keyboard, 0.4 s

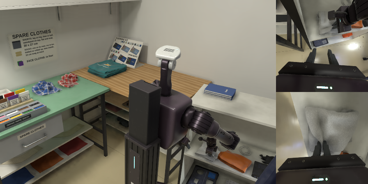R 591 1210 1409, 17 95 26, 50 -31 81, 8. L 377 1088 1356, 50 82 28, 62 -11 -78, 39. Base. Camera 1661, 1 43 90, 100 -2 0

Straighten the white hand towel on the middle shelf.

R> a4 r20 s1 x2
